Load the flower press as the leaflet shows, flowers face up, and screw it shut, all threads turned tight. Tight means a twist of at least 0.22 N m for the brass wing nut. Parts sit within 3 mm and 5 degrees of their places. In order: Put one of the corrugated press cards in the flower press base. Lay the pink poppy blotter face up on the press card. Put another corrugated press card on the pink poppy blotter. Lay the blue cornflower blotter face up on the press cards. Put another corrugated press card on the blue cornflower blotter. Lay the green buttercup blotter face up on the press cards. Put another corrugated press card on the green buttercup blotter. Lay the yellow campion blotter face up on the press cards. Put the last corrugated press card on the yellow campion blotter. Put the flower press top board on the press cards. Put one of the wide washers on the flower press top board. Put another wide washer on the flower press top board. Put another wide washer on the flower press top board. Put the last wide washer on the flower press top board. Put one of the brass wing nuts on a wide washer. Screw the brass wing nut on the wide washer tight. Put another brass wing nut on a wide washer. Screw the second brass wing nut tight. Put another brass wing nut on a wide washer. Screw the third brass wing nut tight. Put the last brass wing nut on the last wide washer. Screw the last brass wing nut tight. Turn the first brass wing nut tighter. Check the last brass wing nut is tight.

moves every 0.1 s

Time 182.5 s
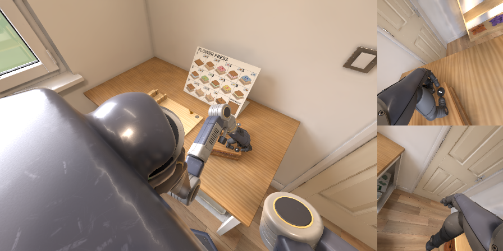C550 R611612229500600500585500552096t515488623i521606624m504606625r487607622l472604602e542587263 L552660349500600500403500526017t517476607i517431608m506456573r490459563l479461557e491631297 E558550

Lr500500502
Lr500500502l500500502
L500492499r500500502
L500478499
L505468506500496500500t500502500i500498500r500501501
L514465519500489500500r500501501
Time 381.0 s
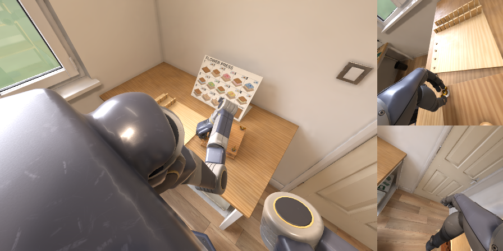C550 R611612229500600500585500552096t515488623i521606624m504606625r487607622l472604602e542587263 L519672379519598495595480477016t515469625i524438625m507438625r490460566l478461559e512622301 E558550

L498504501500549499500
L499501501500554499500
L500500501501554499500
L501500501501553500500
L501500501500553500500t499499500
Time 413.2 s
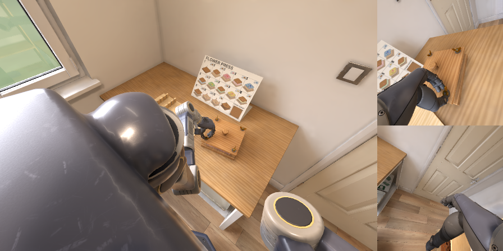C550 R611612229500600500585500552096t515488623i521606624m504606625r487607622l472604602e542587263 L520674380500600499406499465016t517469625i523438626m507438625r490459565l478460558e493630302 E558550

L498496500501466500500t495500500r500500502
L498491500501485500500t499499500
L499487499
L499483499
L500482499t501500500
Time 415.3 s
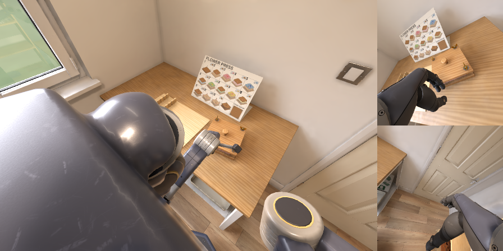C550 R612612230500600500585500552096t515488623i521606624m504606625r487607622l472604602e543587264 L526658349505600498477500403016t515469624i524438626m507438625r490460566l478460559e462631274 E558550

L535509506493469499500
L537508514492469500500
L537507518491469501500
L536505518492471501500
L533503517493473501500
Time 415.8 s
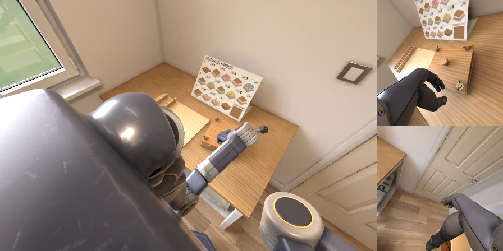C550 R611612229500600500585500552096t515488623i521606624m504606625r487607622l472604602e542587263 L546663355508599487534485407016t515469624i524438626m507438625r490460566l478460559e491632290 E558550

L525502513495479500500
L517501508497486500500
L509501504498492500500
hold
hold
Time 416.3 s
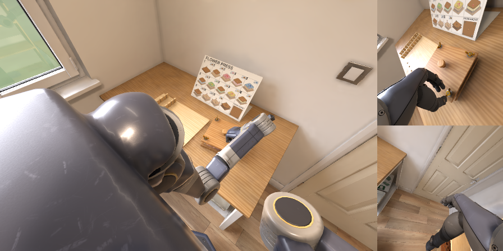C550 R611612229500600500585500552096t515488623i521606624m504606625r487607622l472604602e542587263 L555664360511598483556480419016t515469624i524438626m507438625r490460566l478460559e505627297 E558550

hold
hold
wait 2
L499500500
hold
hold
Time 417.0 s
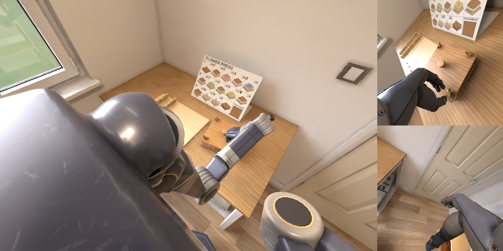C550 R611612229500600500585500552096t515488623i521606624m504606625r487607622l472604602e542587263 L555664360511598484555480419016t515469624i524438626m507438625r490460566l478460559e505627297 E558550

hold
L498507498500498500500
L497515497500496500500
L497516497
L498514498
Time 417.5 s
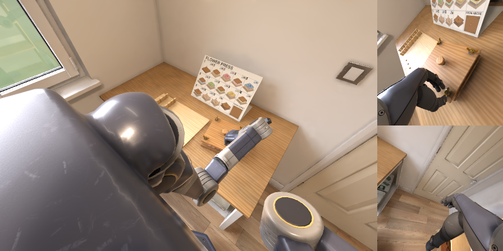C550 R611612229500600500585500552096t515488623i521606624m504606625r487607622l472604602e542587263 L554670359512598484558480421016t515469624i524438626m507438625r490460566l478460559e504627296 E558550

L499512498
L499511499500504500500t500499500i500501500
L500508500500523500500t500495499i500503499m500502499r500500499
L500504501501544500500t500498500i500501500m500502500r499500500
L500500500505553500500t500496499i500502499r500500499
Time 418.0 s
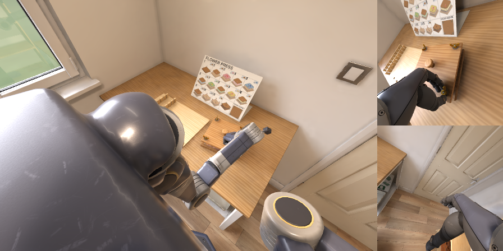C550 R611612229500600500585500552096t515488623i521606624m504606625r487607622l472604602e542587263 L554675360504598482518481403013t516467624i524439625m507439625r490460566l478460559e497630294 E558550

L500499499509554500500t500493498i499504499m500503499r500500497l501500498
L501499498512553498500
L501498499513550495500i499505499r500500497l501499497
L500498500508545495500r500500497
L500498501503541498500l500500498
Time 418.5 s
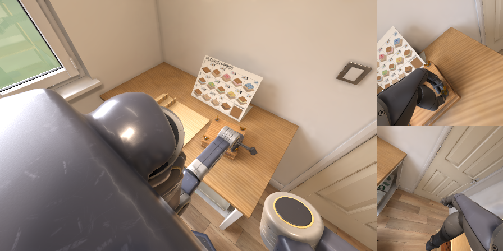C550 R611612229500600500585500552096t515488623i521606624m504606625r487607622l472604602e542587263 L554674360500600499432499427009t515465624i523440626m507442624r490460562l479460556e482633287 E558550

L501498501501541499500t500496499r500500497l500500498
L502499500500543500500t500497499i500503499l500500498
L502499500500548500500t500498499m500499501r500499498
L502499500500552500500t500498500i500501500m500498501r500499500
L502499499500555499500t499498500l500500501
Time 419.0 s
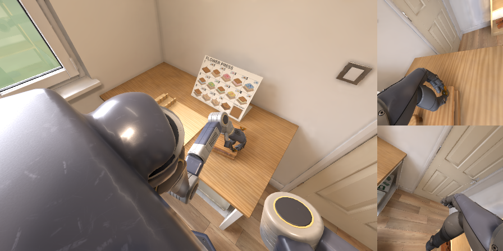C550 R611612229500600500585500552096t515488623i521606624m504606625r487607622l472604602e542587263 L555674361500600500400500507012t516467624i523440625m507441625r490459559l479460554e490631298 E558550

L502499498499556500500t498497499r500499502
L501499498499557500500t498497499
L501499498499557500500t498498499r500500502l501501501
L501499497500557501500l501501502
L500498497500553501500
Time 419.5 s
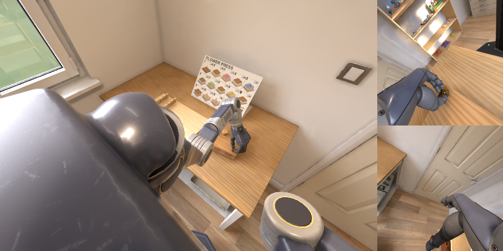C550 R611612229500600500585500552096t515488623i521606624m504606625r487607622l472604602e542587263 L556674360501600500458500591012t517467624i523440626m507440625r490459562l479461556e503617323 E558550

L499498498500533501500t497497499l500500501
Lt496496499i500503499m500501500
L498498498500502501500r499500499l500499499
Lt495496499r499500498l500499498
Lt496496499
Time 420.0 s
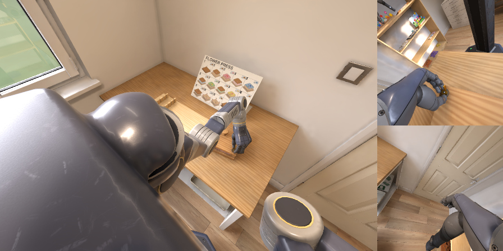C550 R611612229500600500585500552096t515488623i521606624m504606625r487607622l472604602e542587263 L556674360500600500475500597011t516466624i523439626m507441625r490459561l478460555e507611329 E558550

Lt497498499
L500498498500494500500t499499500i500502500
L500499499500481500500t501500500i500501500r500500501l500500501
L499499499500473500500t500501500i500498500m500498500
L498499499500471500500t500502500
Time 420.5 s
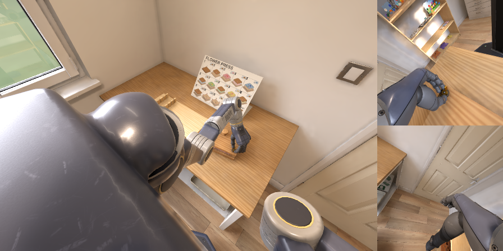C550 R611612229500600500585500552096t515488623i521606624m504606625r487607622l472604602e542587263 L556674360500600500448500585012t516466624i524439626m507440625r490459561l478460555e503616324 E558550

L499498499503465503500
L501495499507457508500t500501500i500499500r500500501l501500501
L501492498508451511500m500499500r500500502l501501503
L500489499505448511500t499501500
L500489500502447508500r500500502l500501503
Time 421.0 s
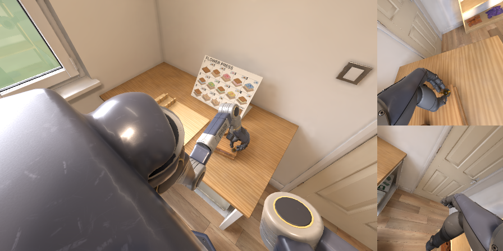C550 R611612229500600500585500552096t515488623i521606624m504606625r487607622l472604602e542587263 L555670361482598502403482514016t516468624i524437626m507438625r490459563l479461558e496627307 E558550

L499492501501447504500r500500502
L497495500500447501500
L497497500500448500500
L497499499500449500500r500501501
L497500498500450500500
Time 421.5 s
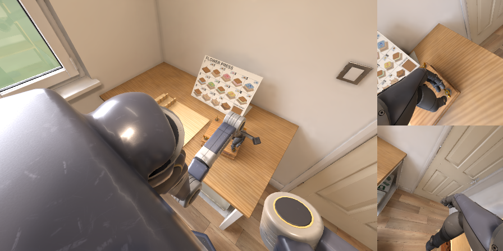C550 R611612229500600500585500552096t515488623i521606624m504606625r487607622l472604602e542587263 L554669360487598484436479426016t515469624i524437626m507438625r490459565l478461559e491631296 E558550

L498501498501450500500i500501499
L498500498501450500500
L497500497502449500500m500500501
L498499496506449500500
L499500495511449502500
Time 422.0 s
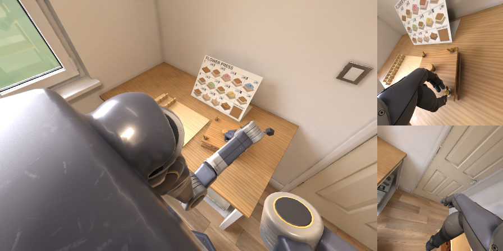C550 R611612229500600500585500552096t515488623i521606624m504606625r487607622l472604602e542587263 L554669359503599486524486404016t515469624i524438625m507438626r490460566l478461559e495631293 E558550

L501499495513449506500
L501503496511461506500
L501512498506481503500
L499514499t500498500m500502499
L498506499t500494499i500502500m500504499r500500499l501500499
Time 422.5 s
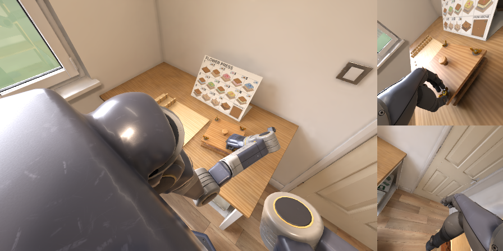C550 R611612229500600500585500552096t515488623i521606624m504606625r487607622l472604602e541587263 L554674359500600500565500424014t515468624i524438625m507439625r490460566l478461559e505627295 E558550

Lt500499500i500499501m500501500r500500501l501500500
Lt500496499i500502500m500503499r500500499l501500499
L500500500500512500500t500502500i500501500m500499500r500500501l500500501
L500501501500534500500t500501501
L498501500499549500500t500502501
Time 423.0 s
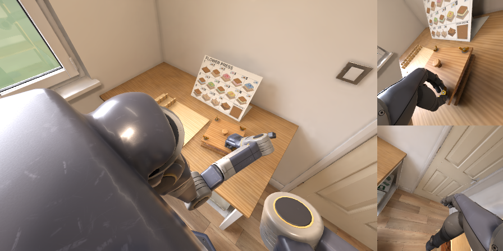C550 R611612229500600500585500552096t515488623i521606624m504606625r487607622l472604602e541587263 L554674359500600500536500407012t515467624i524439625m507440625r490460566l479461560e498630293 E558550

L498500500499553500500
L499499500500548499500
L500499500501537499500
L501499500501523499500t496499499
Lt495498499i500504499
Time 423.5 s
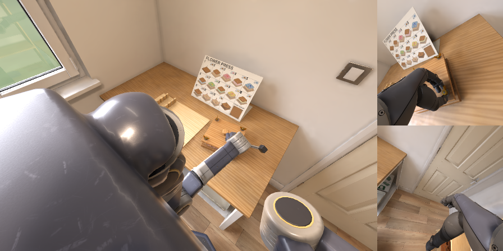C550 R611612229500600500585500552096t515488623i521606624m504606625r487607622l472604602e542587263 L554674360500600500470500405015t518469625i523438626m507440625r490460566l478461560e483633287 E558550

L500499498500502500500
L500499498t495497499i500504499
Lt494497499
L500499498500505500500t494496499i501505499
L500499499500513500500t494496499
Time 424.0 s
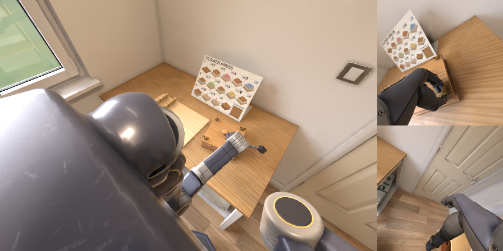C550 R611612229500600500585500552096t515488623i521606624m504606625r487607622l472604602e542587263 L554674360500600500464500407014t516468625i524438626m507440625r490460566l478461560e483633287 E558550

L500499499500520500500
L501499500500524500500i500505499
L501499500500520499500t493495498i500506498
L501499498500510499500
Lt489492497i500507498
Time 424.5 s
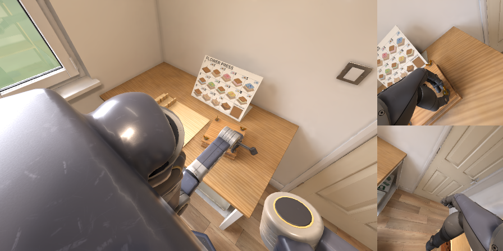C550 R611612229500600500585500552096t515488623i521606624m504606625r487607622l472604602e542587263 L554674360500600500440500420016t521470625i524438626m507440625r490460566l478461560e482633286 E558550

hold
Lt487491497
L501500497500508500500t486490497
L502500498500519500500t485490497i500508498
L502500498500521500500t484489496
Lt483488496i501509497
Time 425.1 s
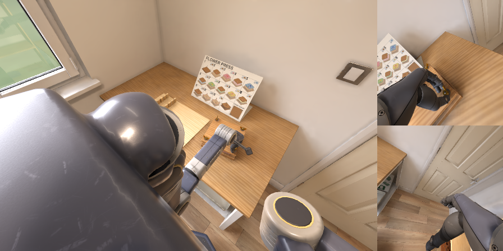C550 R611612229500600500585500552096t515488623i521606624m504606625r487607622l472604602e542587263 L554674361500600500426500432017t524471625i522438626m507440625r490460566l478461560e483633287 E558550

hold
Lt481487496i502509497
Lt480486495i502509497
L501500496500497500500t477487494i502507497m500498500
L501500495500484500500t476487494
L501500495500475500500t476487494i502507497
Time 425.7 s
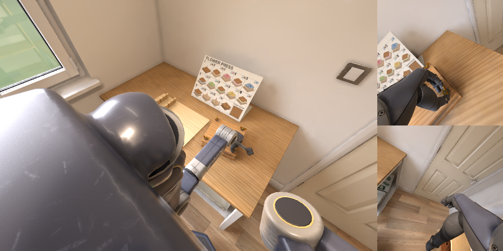C550 R611612229500600500585500552096t515488623i521606624m504606625r487607622l472604602e542587263 L554674361500600500435500424017t521470625i523437625m507438625r490460566l478461560e482633286 E558550

L501499496500472500500t476487493i502508497
L501499497500469500500
L500499498500466500500
L499496498501473500500
L499491499501488500500t487491495
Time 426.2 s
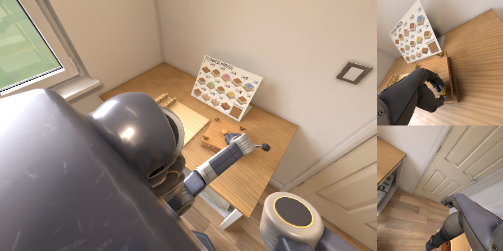C550 R611612229500600500585500552096t515488623i521606624m504606625r487607622l472604602e542587263 L554674359500600500487500401013t507466623i526439624m507438625r490460566l478461560e485633288 E558550

L499484500
L499478500t496491497i499506499
L499480499t503494499i498503500
L499486499t511506504i499495502
L500491500t513509505i499494502
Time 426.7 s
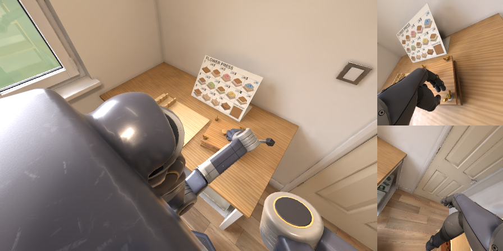C550 R611612229500600500585500552096t515488623i521606624m504606625r487607622l472604602e542587263 L554665360500600500489500401005t503460621i524443624m507438625r490460566l478461560e487633289 E558550

Lt511508503i499495501
Lt507505502
hold
hold
L498505497500495500500
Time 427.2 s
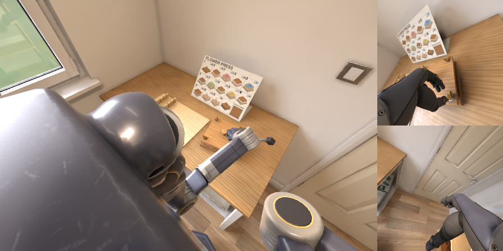C550 R611612229500600500585500552096t515488623i521606624m504606625r487607622l472604602e542587263 L554665360500600500488500401016t515469625i523438625m507438625r490460566l478461560e488632289 E558550

L496511496500490500500
L497514497500490500500
L498514498500493500500
L498513499
L499513499t500498499i500499500
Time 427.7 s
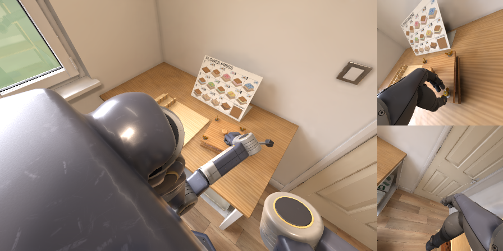C550 R611612229500600500585500552096t515488623i521606624m504606625r487607622l472604602e542587263 L553672359500600500502500400016t515469625i523438625m507438625r490460566l478461560e487632289 E558550

L499508499t501493499i500501500m500502500r500500499l500500499
L499502499500503499500t500498500r500500499
L500499500500518500500t500497499i500501500m500501500
L500499500500533500500t500502500i500501500r500500501l501500500
L499499500500538500500i500501500r500500501
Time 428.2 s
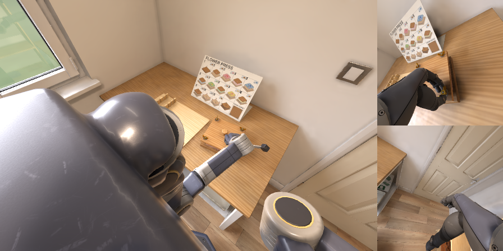C550 R611612229500600500585500552096t515488623i521606624m504606625r487607622l472604602e542587263 L553674359499600500483499401012t515465624i523438625m507439625r490460565l478461559e483633287 E558550

L500498500500534499500t500501500i500501500
L501499500501520499500t499495499i500503499m500502499r500500499l500500499
L501499498501507500500t498491498i500505499m499504499r500500497l500500497
L501499498500502500500t496490497l501500497
L501499498r500500497
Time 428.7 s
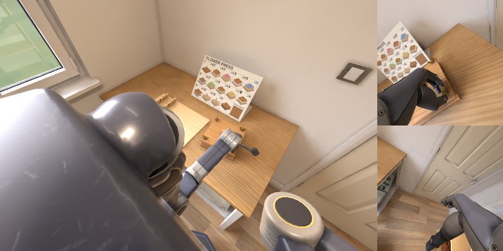C550 R611612229500600500585500552096t515488623i521606624m504606625r487607622l472604602e542587263 L553674360500600500446500416013t519467624i523437626m506442624r490460564l479461557e481633286 E558550

Lr500500497l501499497
L501499498500503500500t495493498i500505498m500499500
L502499498500515500500t494494498i500504498r500500497
L502499499500526500500r500499497l500499498
L502499499500520500500t496492498i501506499
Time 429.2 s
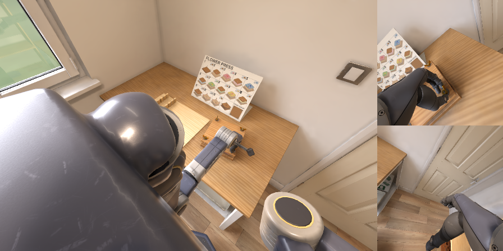C550 R612612229500600500585500552096t515488623i521606624m504606625r487607622l472604602e542587263 L553674360500600500431500427014t522468624i522435626m506442624r490460560l479460554e481633286 E558550

Lm500501500r500499498l500499498
L503499497500503500500r500499498
Lt492491497i501506498l500499499
Lt492490497l500499499
L502500496500499500500t494491498r500499499
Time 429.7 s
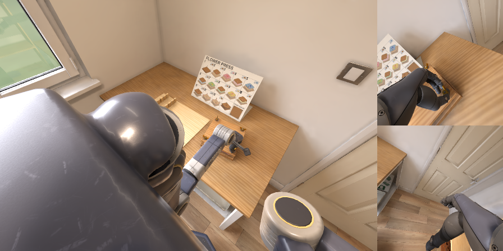C550 R612612229500600500585500552096t515488623i521606624m504606625r487607622l472604602e542587263 L553674360500600500427500431013t524468624i522436626m506443624r490459557l478458551e482633286 E558550

L502500495500488500500t494493498i501505499m500499500r500500501l501501501
L502499495500476500500t493498500i502503500m501496501r500501502l501502505
L502499496500470500500t493501500i501502500m501495501r500501506l500501505
L501499496500467500500t494502500l500501504
L500499496500463500500t495502500i501501500
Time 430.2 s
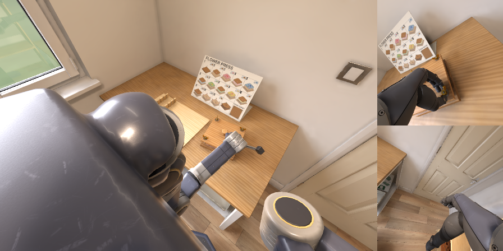C550 R611612229500600500585500552096t515488623i521606624m504606625r487607622l472604602e542587263 L553674359500600500463500407015t517468624i523437626m507439625r490459562l479460556e482633286 E558550

L500498497500462500500i501501499r500500502l500500502
L500494498501476500500t499500500r500500502l500500502
L499489499501492501500t501500500
L499484500r500500502
L499481500500500500500l500501501
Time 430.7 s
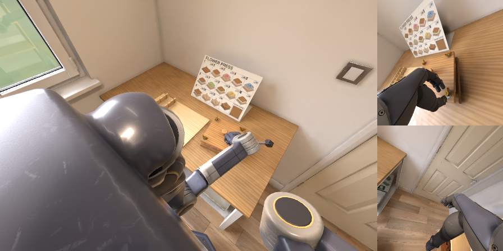C550 R611612229500600500585500552096t515488623i521606624m504606625r487607622l472604602e542587263 L553669359500600500498500400016t515469625i524438625m507438625r490459565l479460559e487633289 E558550

L499483499
L499487499
L500493499
hold
hold
